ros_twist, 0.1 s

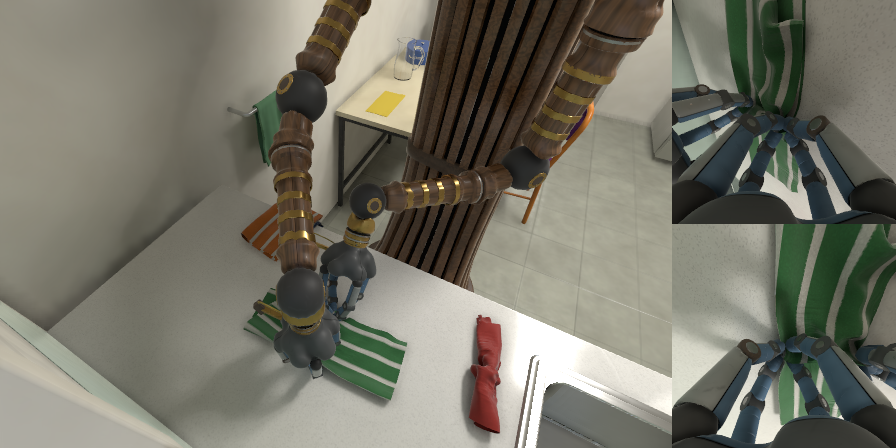R 743 32 930, -1 0 -100, -84 55 1, 12, tips 0 -12 180, 17 0 180, -1 20 180, -15 0 180. L 627 10 943, 58 12 -81, -42 -81 -42, 5, tips 0 9 179, 12 2 178, 1 -15 179, -12 0 180. Camera 936 250 1701, -53 -40 -75, -61 79 0

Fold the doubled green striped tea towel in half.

right_twist: {linear: {x: -0.010, y: -0.003, z: 0.000}, angular: {x: 0.00, y: 0.00, z: 0.00}}
right_gripper: {position: 0.000}
right_thumb: {thumb_x: 0.000, thumb_y: 0.000, thumb_z: 0.000}
right_index: {index_x: 0.021, index_y: 0.003, index_z: 0.001}
right_middle: {middle_x: -0.002, middle_y: 0.016, middle_z: -0.003}
right_ring: {ring_x: 0.014, ring_y: -0.004, ring_z: -0.004}
left_twist: {linear: {x: 0.000, y: 0.000, z: 0.000}, angular: {x: 0.00, y: 0.00, z: 0.00}}
left_gripper: {position: 0.000}
left_thumb: {thumb_x: 0.000, thumb_y: 0.000, thumb_z: 0.000}
left_index: {index_x: 0.000, index_y: 0.000, index_z: 0.000}
left_middle: {middle_x: 0.000, middle_y: 0.000, middle_z: 0.000}
left_ring: {ring_x: 0.000, ring_y: 0.000, ring_z: 0.000}
